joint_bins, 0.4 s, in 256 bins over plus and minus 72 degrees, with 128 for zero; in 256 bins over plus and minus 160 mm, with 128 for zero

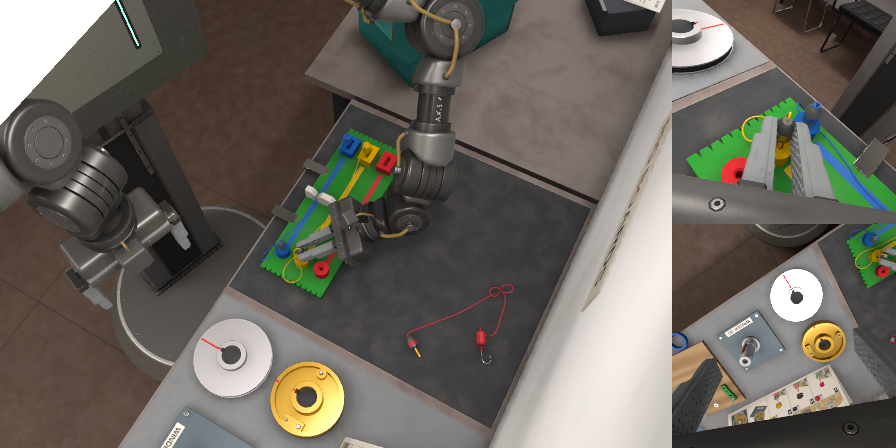R joints 118 17 -96 131 -73 22 -153, 372 -104 394, 0 0 -100, 0 100 0, 110. L joints 61 37 -111 83 -33 42 -163, 360 139 59, -46 -76 -47, -86 51 1, 13. Torso joints 867. Base. Camera 799 -107 1166, -36 26 -90, 66 75 -5

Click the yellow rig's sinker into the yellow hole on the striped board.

128 128 128 128 128 128 128 255 128 127 128 127 128 129 127 0 128 128 128 128
